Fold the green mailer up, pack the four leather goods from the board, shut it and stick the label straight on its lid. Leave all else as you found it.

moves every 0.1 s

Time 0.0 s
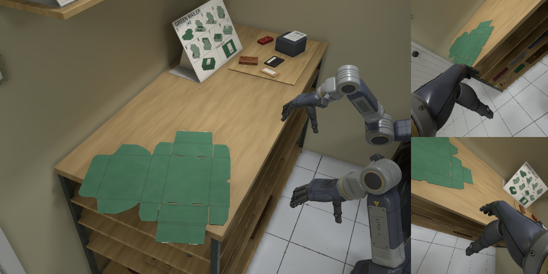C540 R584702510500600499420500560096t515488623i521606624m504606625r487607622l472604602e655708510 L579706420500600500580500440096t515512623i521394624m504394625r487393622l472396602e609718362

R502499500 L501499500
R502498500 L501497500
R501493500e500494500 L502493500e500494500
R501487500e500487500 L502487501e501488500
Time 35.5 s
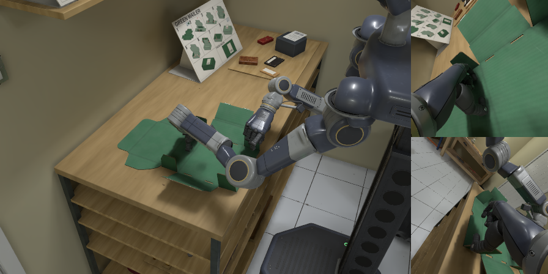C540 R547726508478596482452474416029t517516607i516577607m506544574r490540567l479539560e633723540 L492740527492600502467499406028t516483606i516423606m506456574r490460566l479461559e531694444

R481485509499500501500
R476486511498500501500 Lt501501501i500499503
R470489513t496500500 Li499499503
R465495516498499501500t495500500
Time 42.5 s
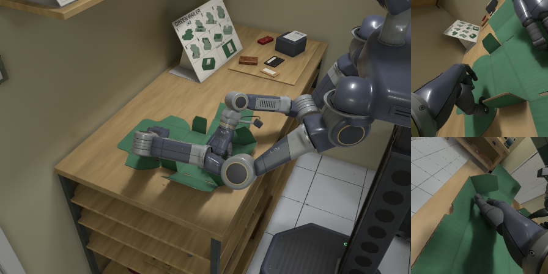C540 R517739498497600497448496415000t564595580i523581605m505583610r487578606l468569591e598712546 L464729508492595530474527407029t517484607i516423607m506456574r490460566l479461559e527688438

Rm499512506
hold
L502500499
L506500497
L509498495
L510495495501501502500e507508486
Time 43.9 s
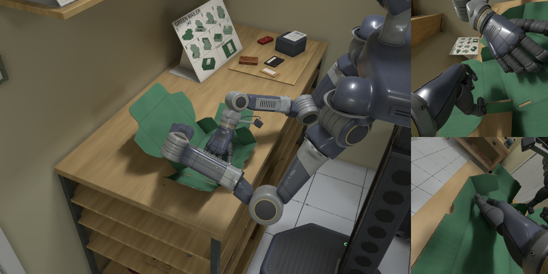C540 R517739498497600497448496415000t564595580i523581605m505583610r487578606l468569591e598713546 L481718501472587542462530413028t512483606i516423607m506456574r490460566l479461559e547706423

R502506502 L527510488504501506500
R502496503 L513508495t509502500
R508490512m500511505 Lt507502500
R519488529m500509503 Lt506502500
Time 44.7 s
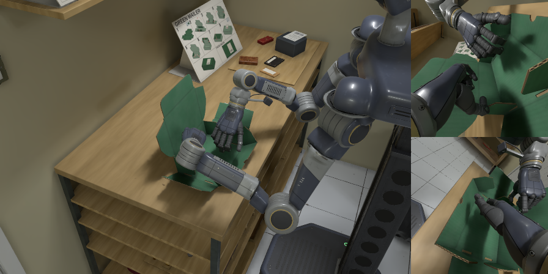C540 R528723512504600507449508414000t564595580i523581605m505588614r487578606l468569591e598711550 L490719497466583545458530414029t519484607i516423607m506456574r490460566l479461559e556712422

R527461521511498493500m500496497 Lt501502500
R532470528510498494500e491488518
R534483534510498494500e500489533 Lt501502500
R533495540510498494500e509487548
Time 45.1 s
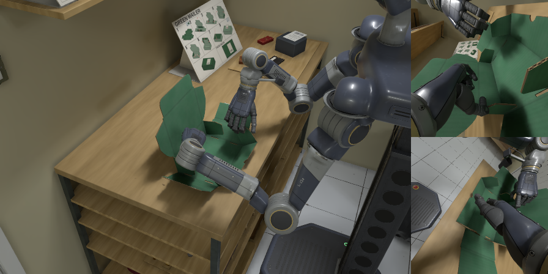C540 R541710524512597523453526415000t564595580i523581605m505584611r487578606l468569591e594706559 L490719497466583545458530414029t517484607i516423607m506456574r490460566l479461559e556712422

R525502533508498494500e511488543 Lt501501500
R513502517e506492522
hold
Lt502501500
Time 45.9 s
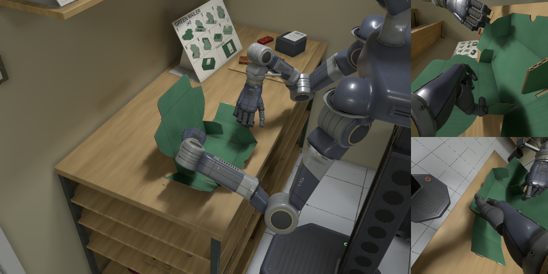C540 R548712533516594530456534417000t564595580i523581605m505584611r487578606l468569591e598703571 L490719497466583545458530414029t516484607i516423607m506456574r490460566l479461559e556712422

R490511505e501492513 L505508498
R482505509e495486515 L510510495
R479505510e493484514 L508509496
R479508510m500502501e494485512
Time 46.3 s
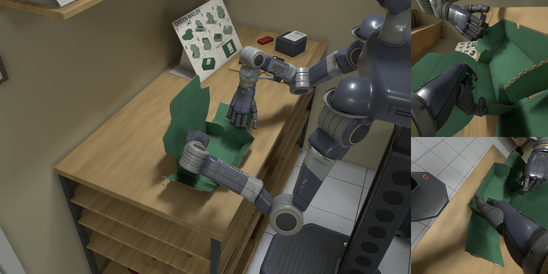C540 R541715536516594530456534417000t564595580i523581605m505583610r487578606l468569591e597698576 L492721495466582545458530414029t516484607i516423607m506456574r490460566l479461559e560713422

R480511510e495490507 Lt503501500
R482513509
R483516508m500503502
R485518507501500500500
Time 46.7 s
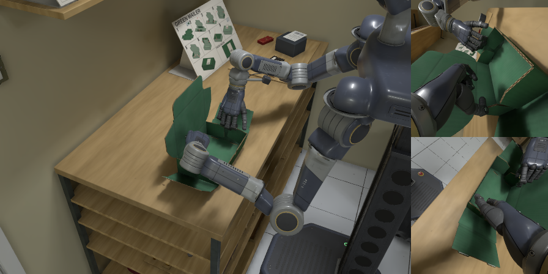C540 R533721540516594529456533417000t564595580i523581605m505583610r487578606l468569591e595695578 L493721495466583545458530414029t517484607i516423607m506456574r490460566l479461559e560713422

R489515502
R493512497m500503502 L500503500
R497509497m500504502 L501494500e498498496
R500508499i500503502 L504482497e496497494
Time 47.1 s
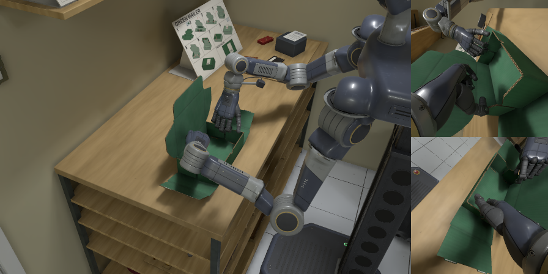C540 R529723539515595529456532416000t564595580i523578603m505583610r487576605l468569591e594695577 L493721495467583545458530414029t517484607i516423607m506456574r490460566l479461559e559713421

Ri500504503m500504502r499503502 L506468486t499500500e495495491
Rm500504502r499505503 L508462478t498499500e495494488
Rr499506503 L505475484
Ri500504502r499506503 L502492495
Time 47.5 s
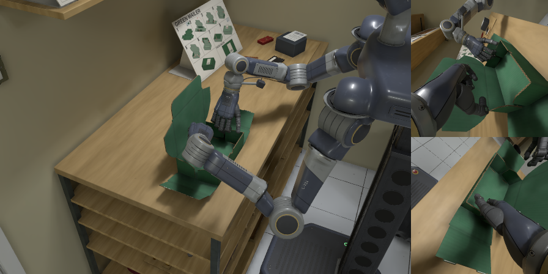C540 R528723539514595528455532416000t564595580i523579604m504585611r487575604l468569591e594695577 L495708489466582546458531414029t517484607i516423607m506456574r490460566l479461559e558711417

Rr499507503
L500500501
Rm501501501r499507503
Rr499507504
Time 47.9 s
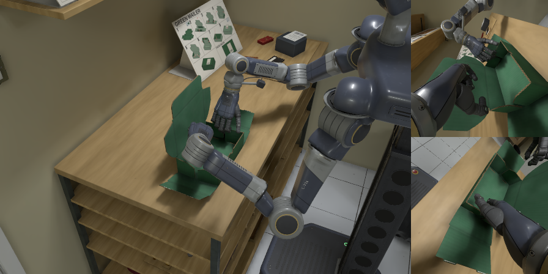C540 R528723539514595528455532416000t564595580i523580605m504586612r487577604l468569591e594695577 L495707488467582546458531415029t516483607i516423607m506456574r490460566l479461559e557711417

Lt500501501i500499502m500500501
Ri501504502r498507504 Lt501504508i500493511m500499512r500501505l500501501
Rm501500500 Lt501514515i502483516m499490532r499498527l501502514
Rm501499500 Lt498522514i503478512m498461545r497471551l499490538
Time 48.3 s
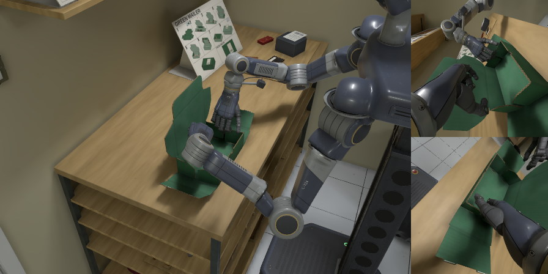C540 R528723539514595528455531416000t564595580i523580605m504586612r488578605l468569591e594695577 L495707488467582546458531415040t517489616i516413620m506455590r489462576l479463564e557711417

Rr497507503 Lt498521507i505485505m498441535r498443547l494458546
Rm501499500 Lt501513501m499451515r499444524l492438527
Rm501499500r497507504 Lt500505500i502499501m500478501r500462503l495451504
Rm501499500 Lt499503499i500498500m500492499r500483498l499475493
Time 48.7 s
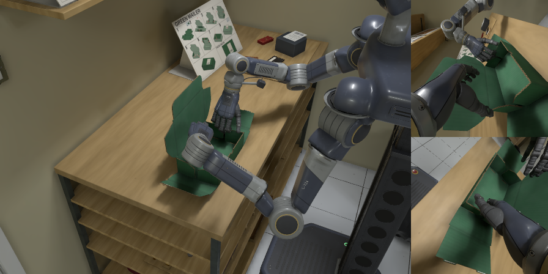C540 R528723539514595528455531416000t564595580i523580605m505585611r487578605l468569591e594695577 L496707488467582546458531415096t517511623i521397625m504397625r488401623l472405607e557711417

Rr497507504 Li500497499r500492499l500490495
Rm500499500
Lt500501500
hold
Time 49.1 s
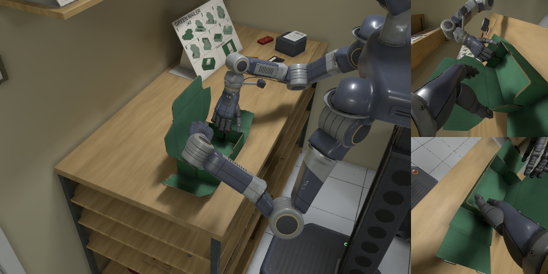C540 R528723539513595528455531416000t564595580i523580605m505584611r487578606l468569591e594695577 L496707488467582546458531415096t515512623i521394624m504394625r488393622l472395602e557711417

Ri502503501r497508503
hold
hold
Ri502503502
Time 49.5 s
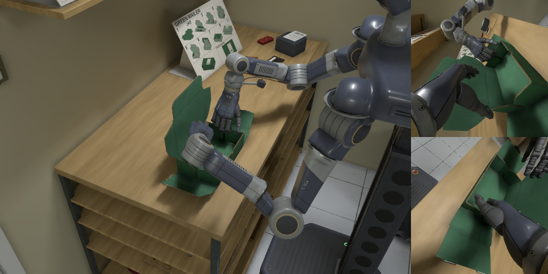C540 R529723539513595528456531416000t564595580i523580604m505584611r487579606l468569591e594695577 L496707488467582546458531415096t515512623i521394624m504394625r488393622l472395602e557711417

hold
Rr497506503 L500499499500499500500t500497501i500506502m500505501r500504500l500503501
L497494484500497498500t500489502i500517502m500513501r500512500l501509505
Ri501503503 L494489467499494496500t500489501m500513500
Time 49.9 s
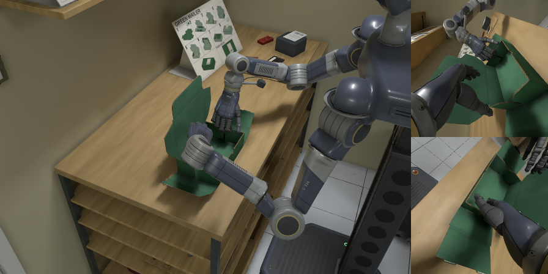C540 R528723539513595528456531416000t564595580i523580604m505584611r487579606l468569591e594695577 L495705483467583545462532413085t515505625i521407626m504403626r488402622l472401605e557710417

L494488458499493495500t500488500i500511500m500511500r500511500
L494491456499493494500t500490500i500510500m500512500r500511500l500509503
L494495456499493494500t500489500i500510500m500512500r500511500l500511502
Ri501504502r498505504 L494499456499493494500t500488500i500503500m500506500r500511500l500512501e504493484
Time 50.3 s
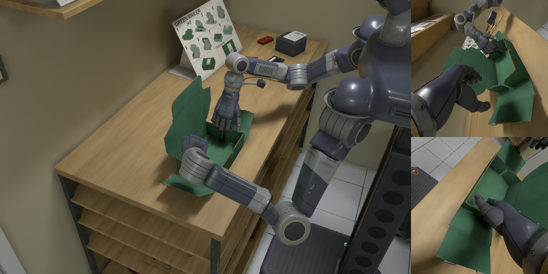C540 R528723539513595528456531416000t564595580i523580605m505584611r487579606l468569591e594695577 L492702466469586541473533410061t515493625i521418626m504416626r488414622l473412610e558708411

L495504456498493494500i500503500m500505500r500505500l500503500
L496510457498493494500t500496500i500505500r500504500l499502500
L497516460498493495500t500501500i500502500
L497523463499493495500t500495499i500503499m500502499
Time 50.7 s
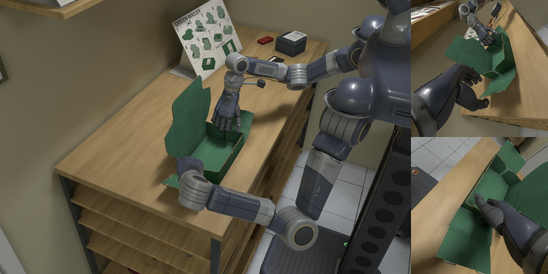C540 R528723539513595528455531416000t564595580i523580605m505584611r487578606l468569591e594695577 L490708445473589536487533407049t515486625i521422626m504421625r488421622l472419610e561707406

Rr498507503 L498530469499492494500t500499500i500499500m500501500
Ri501504502 L499536475498492494500i500499500
L499540483498493495500
L500540490499494495500e512507504
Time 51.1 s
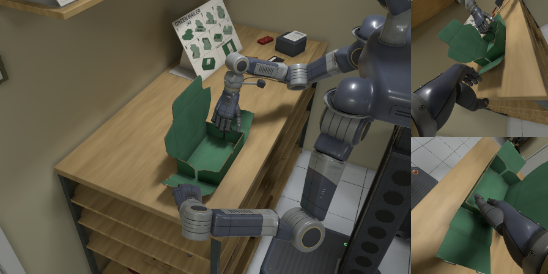C540 R528723539514595528455531416000t564595580i523580605m505584611r487578606l468569591e594695577 L489724434477592532500533406048t515485625i521422626m504422625r488421622l472419609e566710407

L502524506505498498500
Rr498507502 L504503522511502502500
L504489528514504505500
L502482526514504506500
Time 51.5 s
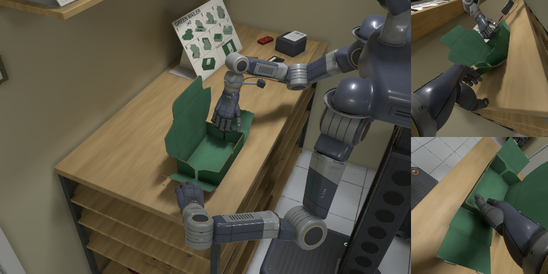C540 R528723539514595528456531416000t564595580i523580605m505584611r487579606l468569591e594695577 L491725443475585547496548412048t515485625i521422626m504422625r488421622l472419609e569713411

L501481526513505505500
L501482529511507505500
Ri502504503 L502480537509508506500
Rr497505503 L504478546506507508500
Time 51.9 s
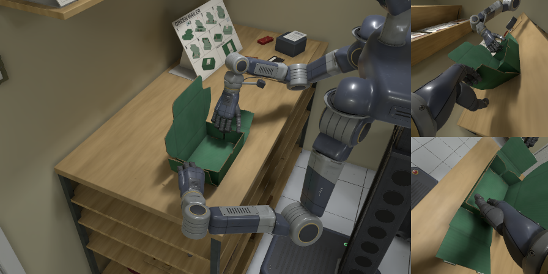C540 R528723539514595528456531416000t564595580i523580605m505584611r487579606l468569591e594695577 L491717455474575561485559421047t515485625i521422626m504422625r488421622l472419609e568714415

L506483551501507509500e499504510
L507490552497507510500e499503508
L506497545494506511500
Rr498505503 L504504536492504511500
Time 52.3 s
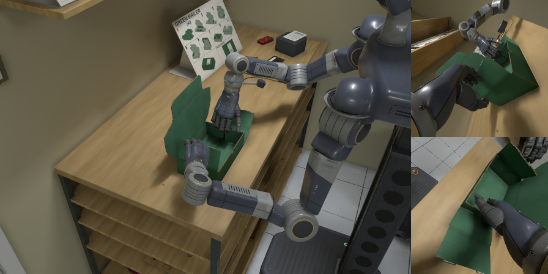C540 R528723539513595528455531416000t564595580i523581605m505584611r487579606l468569591e594695577 L494712478468573560467551421047t515485625i521423625m504422625r488421622l472419609e567715419

L503508527489503511500i501498500
L503511521488503511500
L504518516486502509500
L505524512484500508500i500497500
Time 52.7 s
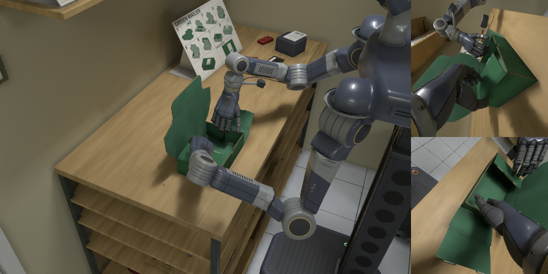C540 R528723539514595528455531416000t564595580i523581605m505584611r487578606l468569591e594695577 L495719485459578547458529414047t515485625i521422625m504422625r488421622l472419609e567716421

Ri501504502 L503524507483500508500i500497500
L501520503484500508500
L500512501490500505500
L500505500
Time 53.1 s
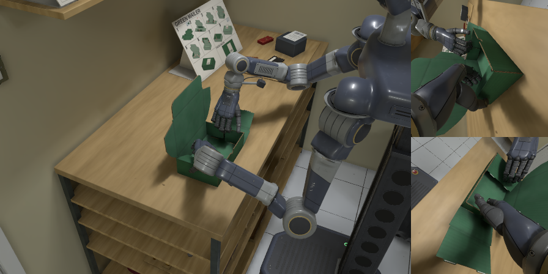C540 R528723539514595528455531416000t564595580i523581605m505584611r487578606l468569591e594695577 L495726486452581532456509411049t515485625i521420625m504422625r488421622l472419609e569717422

L500501500499500500500i501501500
Ri502503502
Li500502500
Lt500496500i500500501m500504500r500504500l500502500
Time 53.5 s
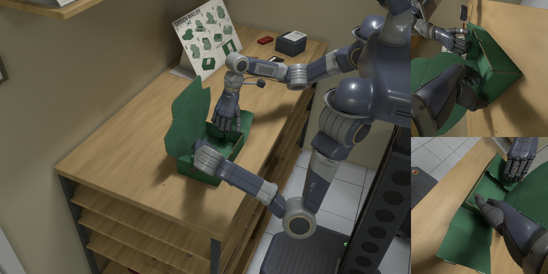C540 R528723539514595528455531416000t564595580i523581605m505584611r487578606l468569591e594695577 L495726486452582532456509410048t515485625i521420625m504422625r488421622l472419609e568717422

L500504501498500501500t500495500m500505500r500505500l500504500
L501507502497500502500t500495500m500505500r500505500
L501509501496500502500t500495500m500505500r500506500l501504500
Ri501503501 L500509500495500502500t500500499m500505500r500506500l501504500
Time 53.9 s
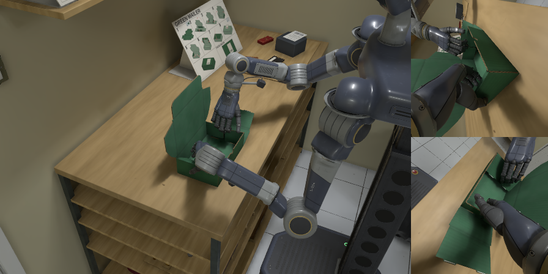C540 R528723539514595528455531416000t564595580i523581605m505584611r487578606l468569591e594695577 L495728486450582528456504410042t515481625i521419626m504429625r488429622l472424609e569717423

Rr498507503 L499507499496501502500t501496499i500502499m500501499r500502500l500504500
L499506498496503502500t501493499i500504499m500501499e497497494
L499505496496505502500e494496493
L499503495496505501500t501493499i500503500m500503500l500501500
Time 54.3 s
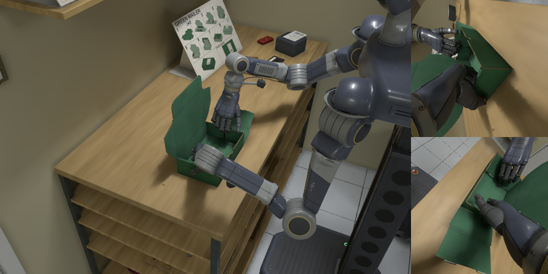C540 R528723539513595528455531416000t564595580i523581605m505584611r487578606l468569591e594695577 L495731485448582526452497412036t515476624i521422625m504429625r488429622l472427609e568717421

Ri502502502 L499501496497505501500t500494499i500505499m501504499r500501500l500502500
L499500496498504501500t500494499i500506499m501505499r500502500
L499500496499504501500t500494499i500507499m500506499l500502500
Ri501502502r497508503 L498499496500505500500t500494499i500506500m500506499r500502500l500502500
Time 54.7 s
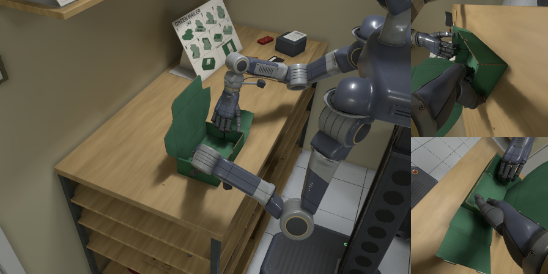C540 R528723539513595528455531416000t564595580i523580605m505584611r487578606l468569591e594695577 L495731483449582528446495416027t515471623i521426625m504432625r488431622l472429610e566715420

L498499496501504499500t501493499i500507500m500506499r500502500l500502500
L498499497502502499500t501493498i500507499m500506498r500503500l500502500
L498500497502501499500t500492498i500508498m500507498r500503500l501503500
L499499498502501499500t500492498i500508498m500507498r500503500l501503500
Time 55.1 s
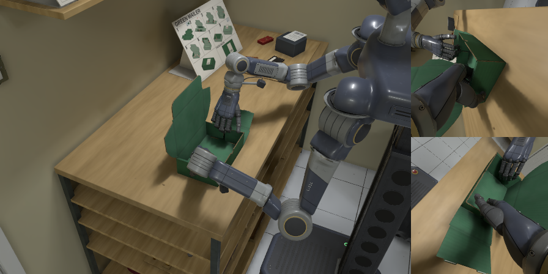C540 R528723539513595528455531416000t564595580i523580605m505584611r487579605l468569591e594695577 L494731482452582531443498418019t515467622i521429624m504436624r488435622l472432610e565715419

Ri501503502 L499499498502500499500t500492498
L499499498502500499500t501490497i500508499m501507498l500502500
L499500498502500498500t501489497i500509499m501508498r500501500
Rr498506504 L498500498503499498500t501488496i499510498m501509497
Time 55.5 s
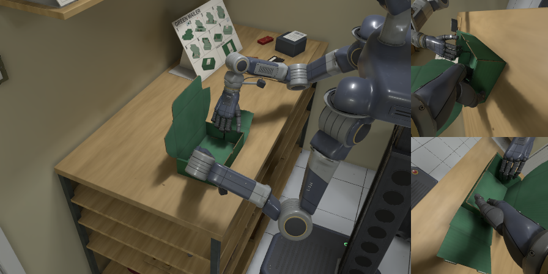C540 R528723539513595528455531416000t564595580i523580605m505584611r487579605l468569591e594695577 L494731482454582534443502418017t515465622i521430625m504436625r488436622l473435610e565714419

Rm499501500 L498500498504499497500t501487496i499511497m500511496r500502500l500501500
Ri502504502 L498499498505500497500t501485495i499512497l500502500
L498499497505500497500i500512497m500512496
L498500497504499497500t501484494i500513497m501513495
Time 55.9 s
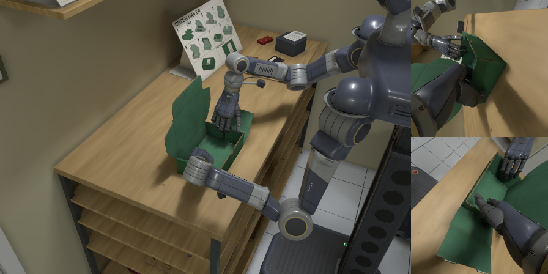C540 R528723539513595528455531416000t564595580i523580605m504584611r487578606l468569591e594695577 L494730482457581539443509419016t515464622i521431625m504435626r488438622l472437610e565714419

L498500498504499497500t502483494i500514496r500501500
L498500498503500498500t502482493i500515496m501515494
L499500498502500499500
Lt502480492m500515493r500505498
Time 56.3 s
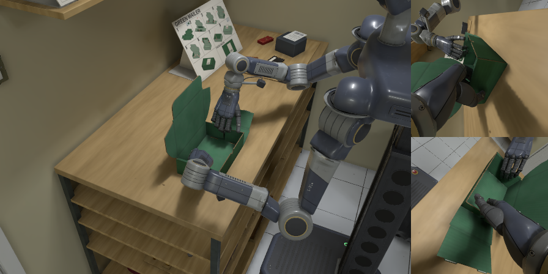C540 R528723539514595528455531416000t564595580i523580605m504584611r487578606l468569591e594695577 L494731482460581543443515419016t515464622i522432625m505435626r488438622l473437609e564714419

hold
Rr498506503
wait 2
Rr498506502
hold
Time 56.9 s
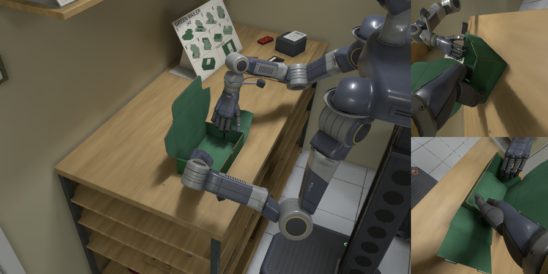C540 R528723539514595528455531416000t564595580i523580605m504584611r487579606l468569591e594695577 L494731482460581543443515419015t515464622i522432625m504436626r487439622l473437609e565715419

Lt503480492i499515495m501516493
hold
hold
hold
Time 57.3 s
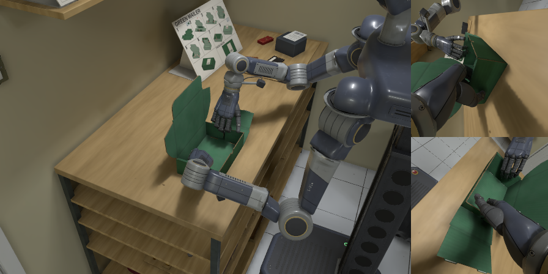C540 R528723539514595528455531416000t564595580i523580605m504584611r487579606l468569591e594695577 L494731482460581543443515419015t515464622i521432625m505436626r487439622l473437609e565715419

hold
Ri501504503r498505502
hold
Rr498504502
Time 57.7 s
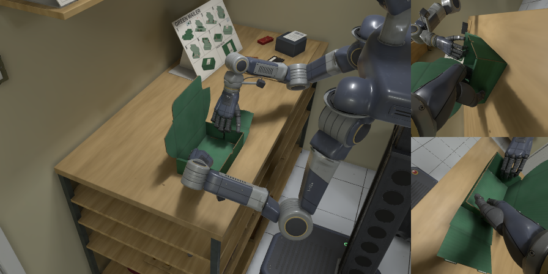C540 R528723539514595528455531416000t564595580i523580605m504584611r487579606l468569591e594695577 L494731482460581543443515419013t515464622i521434624m505437625r488440621l473437609e565715419

hold
Li499511497m500514493
Lt503479492i499512497m500515493l500502500
hold
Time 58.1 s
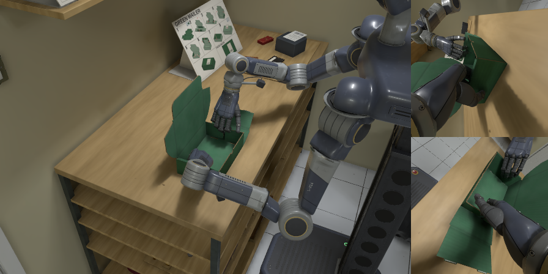C540 R528723539514595528455531416000t564595580i523580605m504584611r486579606l468569591e594695577 L494731481460581543443515419011t515463622i521435624m504438625r488440621l472437610e565715419

hold
Rr499503502
Lt503479492i500512496m500516493r501504499l500501500
hold
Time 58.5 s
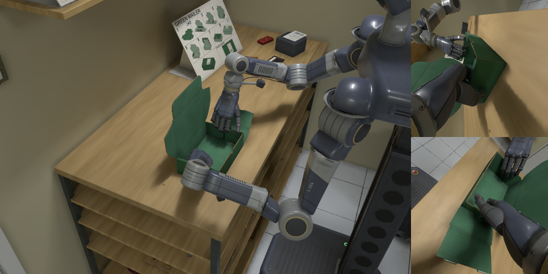C540 R528723539514595528455531416000t564595580i523580605m504584611r487578606l468569591e594695577 L494731481460581543443515419009t515462623i521437624m503440625r488441621l472439609e565714419

hold
Ri502505502 Lt503478491l500502500
Lt503480492i499509497m502513494r500503499
hold
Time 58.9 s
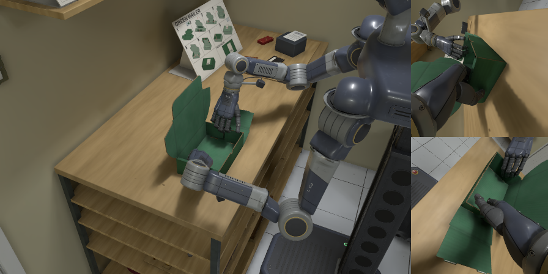C540 R528723539514595528455531416000t564595580i523581605m504584611r487578606l468569591e594695577 L493731481460581543443515419004t515461622i521441623m504442624r488442621l472440610e565714419

Ll501502499
hold
L500500500504500498500
L499501499507500496500
Ri502503502
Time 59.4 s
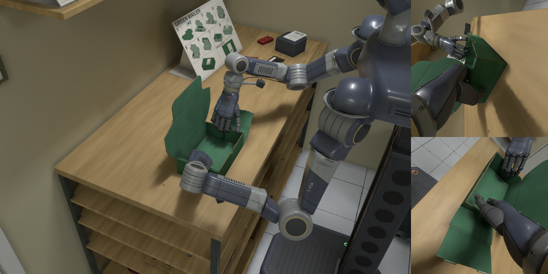C540 R528723539514595528455531416000t564595580i523581605m504584611r487578606l468569591e594695577 L493731481462580547443520420004t515461623i521442623m505443625r488441621l473439609e564714419

L500500500502499499500
hold
hold
hold
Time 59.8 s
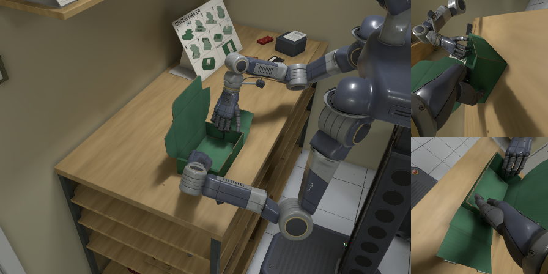C540 R528723539514595528455531416000t564595580i523581605m504584611r487578606l468569591e594695577 L493731481462580547444521420004t515461623i521442623m505442625r488441621l473439609e565715419

Ri502503503 L500510500
L500518500
L500518500t504476489m499508497r500503499l500503499
L499516501
